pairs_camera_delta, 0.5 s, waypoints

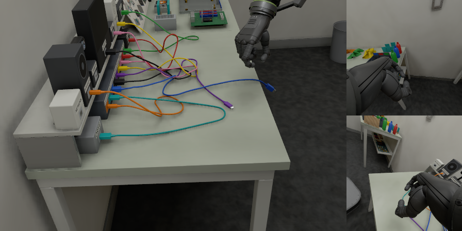R 205 -122 833, 20 88 43, -76 42 -50, 16, tips 14 19 90, 14 59 91, 6 36 62, -8 34 55, -18 33 50. L 287 255 85, -19 47 86, 86 -34 38, 4, tips 15 -27 91, 15 -51 92, 6 -36 62, -8 -34 56, -18 -33 50. Base. Camera 1317, -6 -81 -58

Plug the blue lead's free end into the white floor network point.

R: position x=+41 y=-10 z=+90 rotation rx=+4.8 ry=-27.8 rz=-7.9 grip=+1 thumb thumb_x=+0 thumb_y=+0 thumb_z=+0 index index_x=+0 index_y=+0 index_z=+0 middle middle_x=+0 middle_y=+0 middle_z=-1 ring ring_x=+0 ring_y=+0 ring_z=+0 little little_x=+0 little_y=+0 little_z=+0 | L: position x=+0 y=-1 z=+0 | base forward=+0 left=+0 turn_left=+0.0
